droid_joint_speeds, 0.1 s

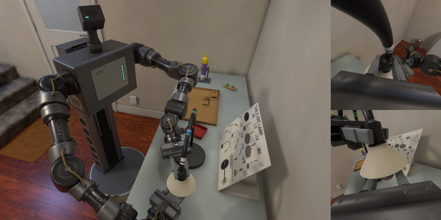R joints 66 31 -89 44 2 73 -111, 682 -182 180, 7 100 0, 100 -7 0, 44. L joints 87 0 -102 79 -10 -36 101, 682 -185 265, 71 -63 -31, -67 -74 -3, 32. Torso joints 708. Base. Camera 858 -532 863, -46 64 -62, 81 59 0

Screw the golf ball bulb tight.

[0.00, -0.04, -0.01, -0.06, 0.00, 0.01, 0.00, 0.51, -0.01, 0.01, -0.01, -0.02, 0.02, 0.03, -0.01, 1.00, 0.000, 0.000, 0.000, 0.00]
